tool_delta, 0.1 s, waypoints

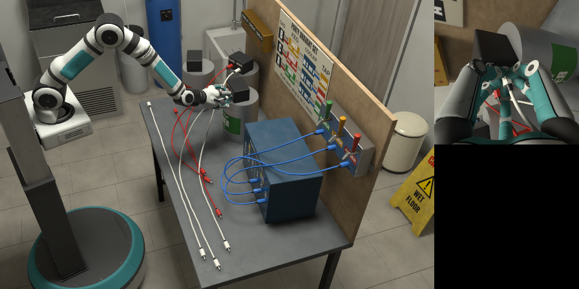R 52 1200 1611, 74 40 53, -62 71 33, 14, tips 0 -15 143, 13 -4 141, 11 11 143, -11 10 143, -13 -4 142. Base. Camera 1452, 0 68 74, 100 0 0

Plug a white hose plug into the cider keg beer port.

R500502497500500501501t500499500i501500500m500501500r500501500l499500500 B500501500
